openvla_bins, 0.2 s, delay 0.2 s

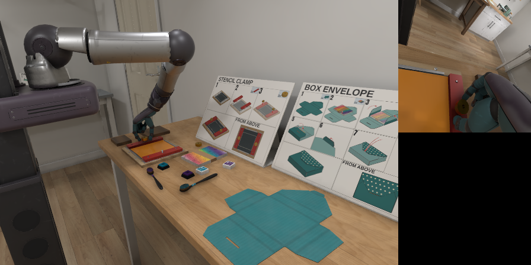R -238 24 1182, 8 94 33, -100 9 -2, 19, tips 15 23 124, 15 71 125, 7 44 74, -10 40 66, -21 39 60. Base. Camera 419, -8 -94 -32

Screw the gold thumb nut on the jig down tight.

128 128 128 130 142 132 0 129 135 126 129 119 126 128 128 128 128 128 128 128 128 127 128 128 128
